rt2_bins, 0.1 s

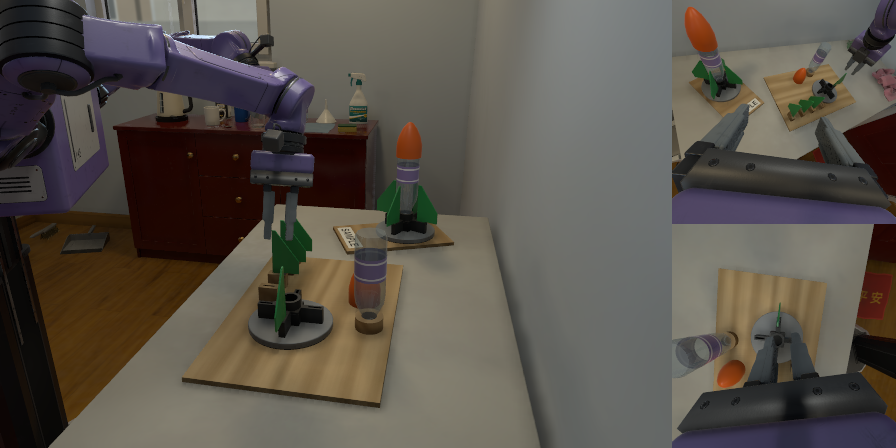R 486 -349 184, -12 -31 -94, -99 9 10, 22. L 516 82 309, 41 -68 -61, -81 -58 10, 94. Base. Camera 437 -1103 486, 17 92 -36, 98 -18 0

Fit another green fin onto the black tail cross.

0 129 138 127 135 132 148 195 128 128 128 128 128 128 0 128 128 128
